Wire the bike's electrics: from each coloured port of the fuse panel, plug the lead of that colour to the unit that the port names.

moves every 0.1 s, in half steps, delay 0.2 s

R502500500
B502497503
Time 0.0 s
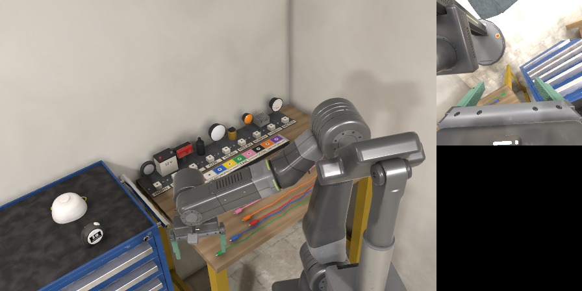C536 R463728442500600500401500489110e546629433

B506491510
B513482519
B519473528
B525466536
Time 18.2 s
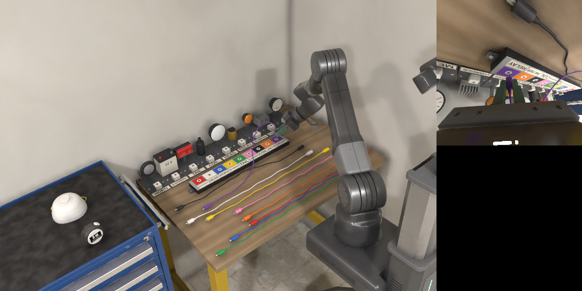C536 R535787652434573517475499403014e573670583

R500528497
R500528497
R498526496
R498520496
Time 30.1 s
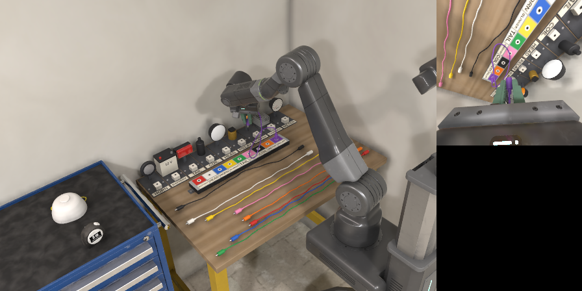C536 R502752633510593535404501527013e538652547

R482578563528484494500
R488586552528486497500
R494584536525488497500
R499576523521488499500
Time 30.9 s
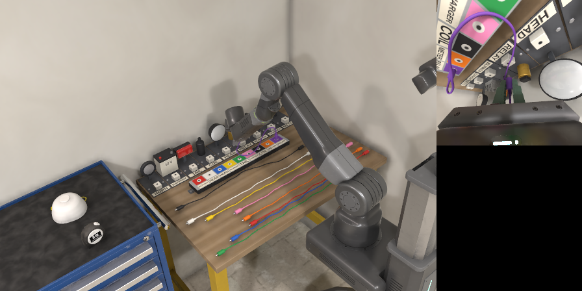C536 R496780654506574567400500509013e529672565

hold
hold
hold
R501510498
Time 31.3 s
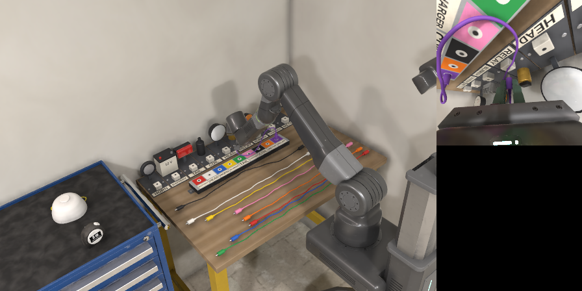C536 R496783654505573568400500508013e529673566

R501520498
R501518498
R501514498
R501516498
R504522498
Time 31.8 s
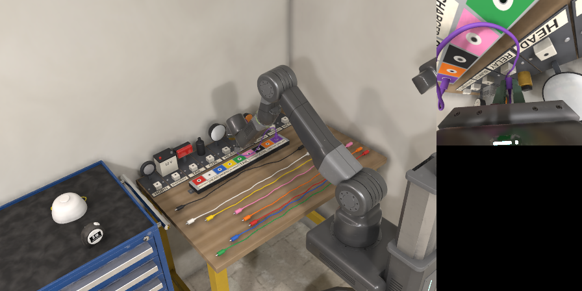C536 R496787654505573568400500508013e528675567

R501524498
R501528498
R501530498
hold
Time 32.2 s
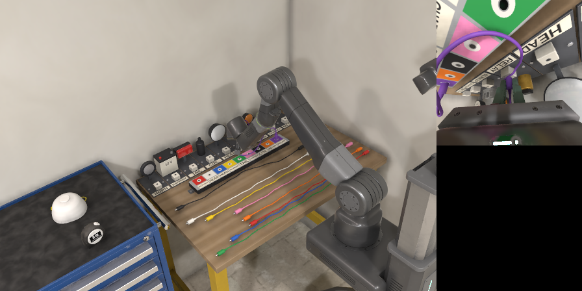C536 R496789654506572569400500508013e528677569

R503516497
R503508497
R503506497
hold
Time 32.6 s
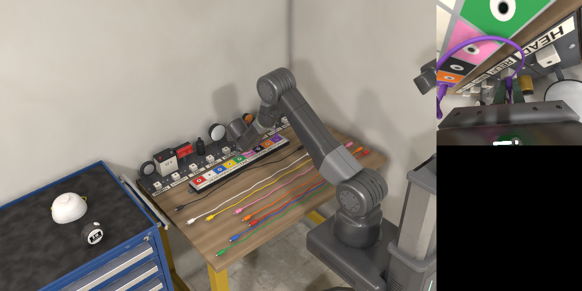C536 R496790654505572569400500508013e528677569

hold
R501498498500500500500
hold
hold
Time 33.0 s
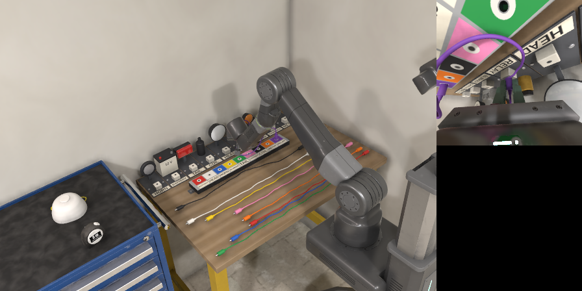C536 R496790654506572569400500508013e528677569

hold
R501498498500500500510
R501498498500500500509
hold
hold
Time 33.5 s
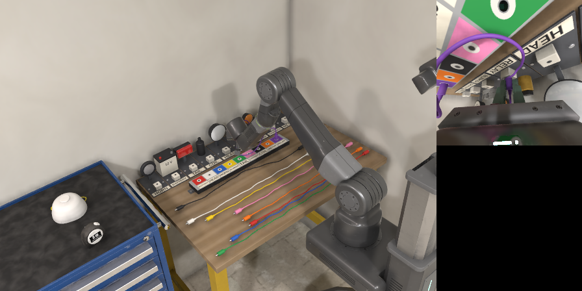C536 R496790654506573569400500508013e528677569

R501496498500500500509
R501492493499500502500
R500486487497498500500
R501474486494494501500
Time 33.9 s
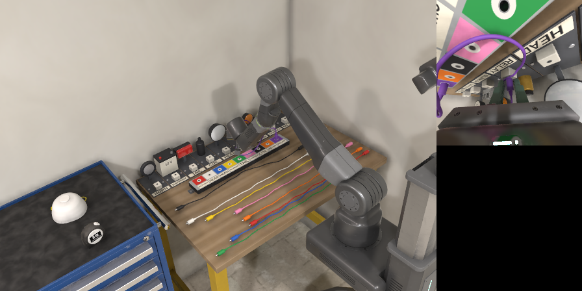C536 R496789654505573568400500508024e528676568

R501464483492490501500
R501456480489484501500
R498454477486478499500
R501452477483472499500
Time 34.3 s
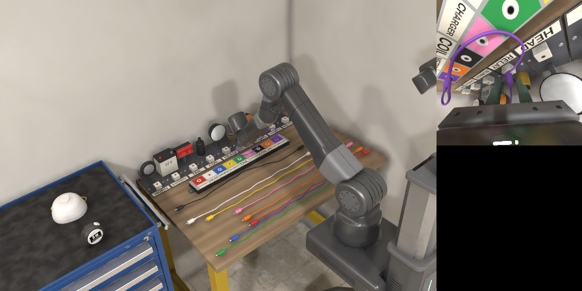C536 R496782650500577564400500500032e531669564

R502452478481470498500
R505452478480470496500
R502456476479470494500
R506456474479470494500
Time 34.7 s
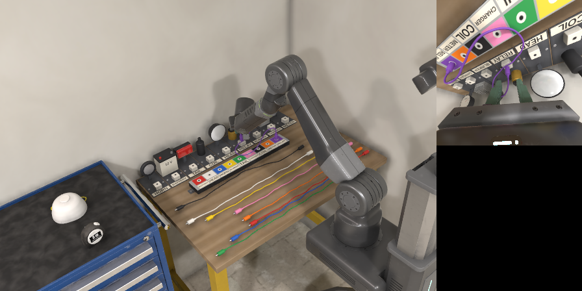C536 R496771646488585551402500478032e536660556

R512456476481468492500
R519456477481468492500
R523460478480470489500
R528464479480470489500
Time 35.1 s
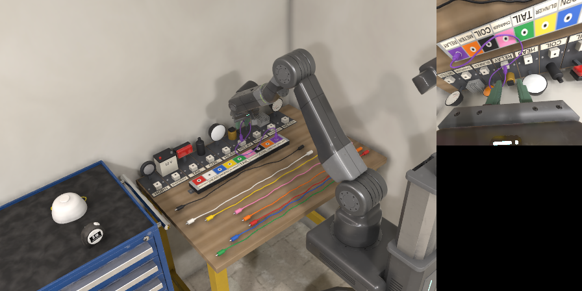C536 R498762641483592535411500455032e542654553

R535468479483470489500
R542472483485468487500
R545478485485468487500
R547484490486470486500
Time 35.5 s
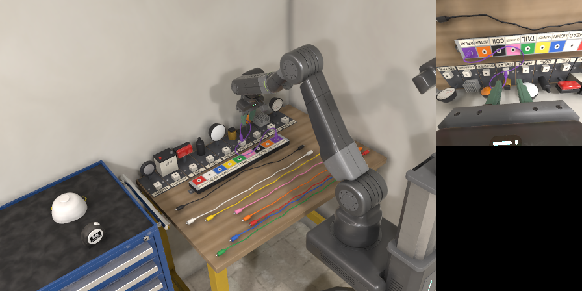C536 R505755636485597518424500435032e547651552

R547488490487470484500
R550492492487470484500
R552496493488470483500
R552500493488470483500
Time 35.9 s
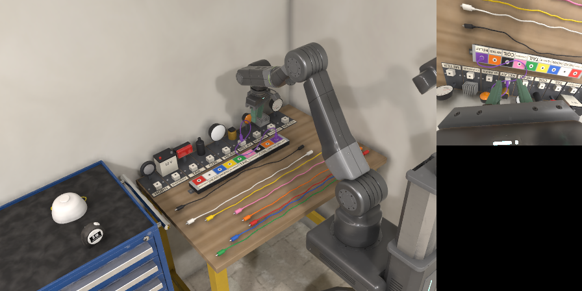C536 R516752634493600505441500419032e550651554

R552502493490470481500
R551502495492470481500
R549504496492470481500
R551506498492470481500
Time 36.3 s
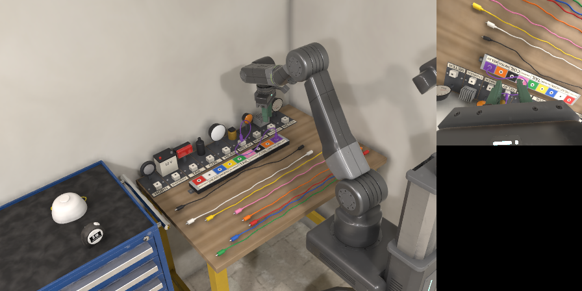C536 R527752634507600497462500408032e551652557

R551510498495470481500
R549512496498470480500
R547514497498470480500
R545518498498470480500
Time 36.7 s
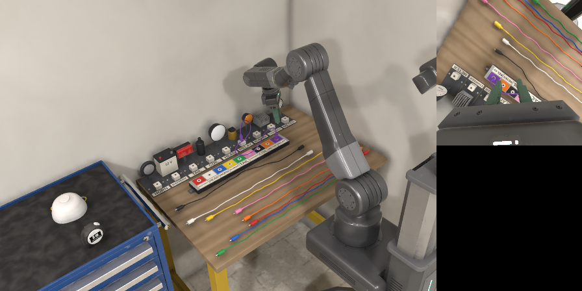C536 R539755633522597497484500401032e551653558

R543524501499470479500
R542528503502470478500
R539530503504470480500
R534532502504470480500
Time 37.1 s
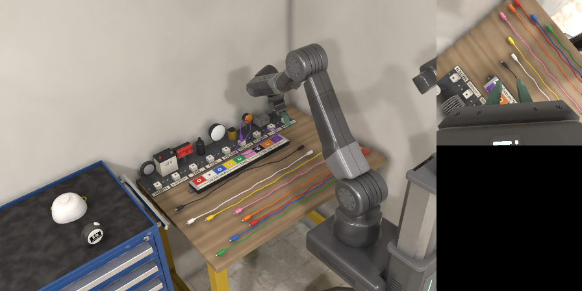C536 R548760634537593503508500400032e550655560

R532536503504470480500
R527540504505470481500
R526542506507470482500
R523544506510470482500
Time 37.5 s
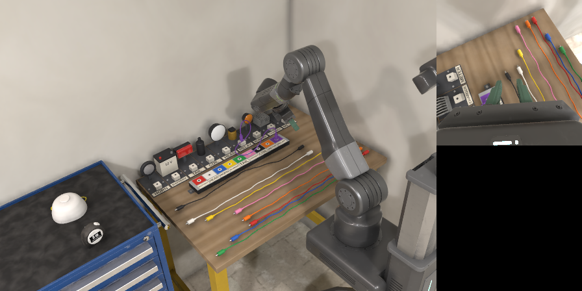C536 R555769635549586515531500405032e548657562

R519544508510470482500
R515546507510470482500
R512544507511470483500
R511538506511472486500
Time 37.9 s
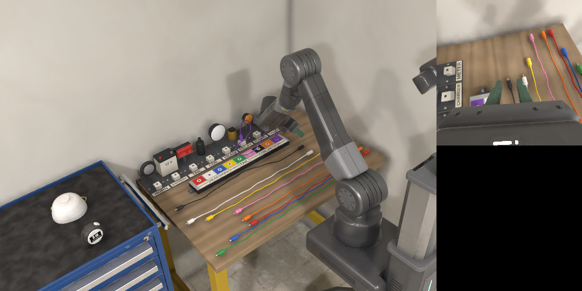C536 R560779637555577533552500414032e546662566

R507530504509478489500
R506522502506484492500
R503516503504490495500
R502508501
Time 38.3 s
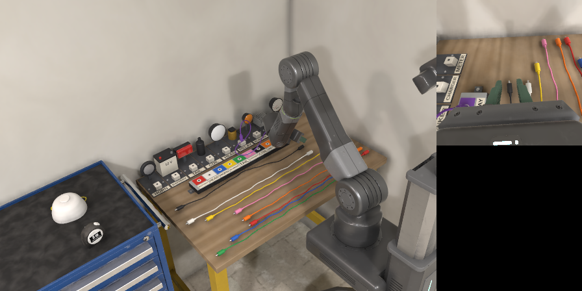C536 R561786638555569547566499425032e546666571

hold
R501498498
hold
hold
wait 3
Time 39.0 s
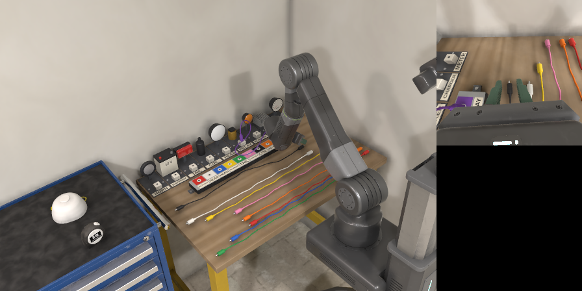C536 R561788639554568549567499426032e546667572

hold
R500500497
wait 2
R498518499502502501493
R498536499502504501500
R500538500
R500530500
R501520498
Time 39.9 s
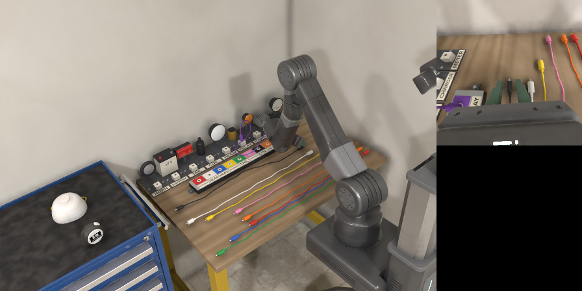C536 R561793639555568548566500425025e545672575

R500510497
hold
hold
R501498498500500500475
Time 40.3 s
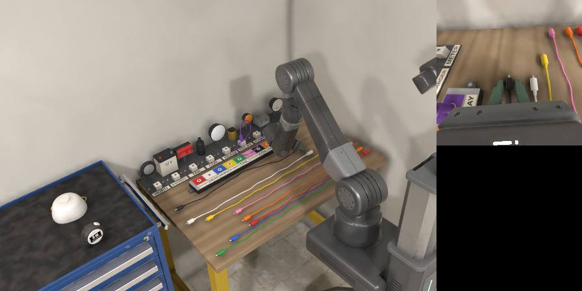C536 R561797639555568548566500425025e544674577

hold
hold
hold
hold
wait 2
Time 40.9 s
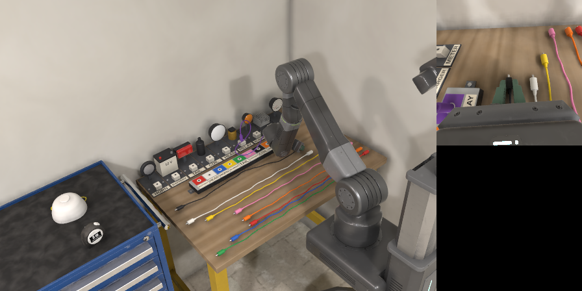C536 R561797639555568548566500425013e544674577

hold
R498488496499502502500
R497474495496506505500
R494462492491510511500
R492452491486516517500
